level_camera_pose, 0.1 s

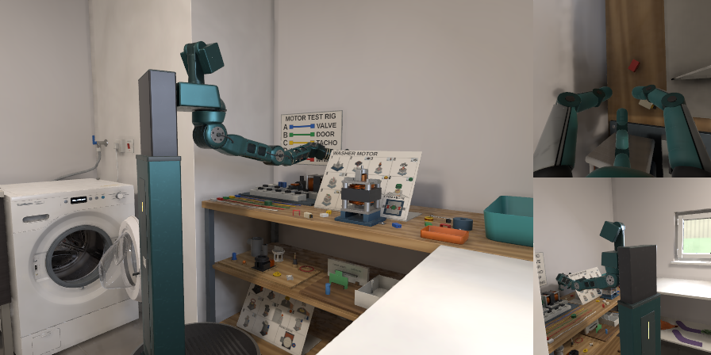R 421 173 1689, 61 79 -5, -78 59 -20, 35, tips 0 -26 152, 23 13 152, -22 13 152. Base. Camera 296, 0 10 99, 100 0 0
R605543672561579495422559480035t500500500i500500500m500500500 B500500500

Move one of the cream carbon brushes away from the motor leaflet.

R606549670562578498423561480035m501500500
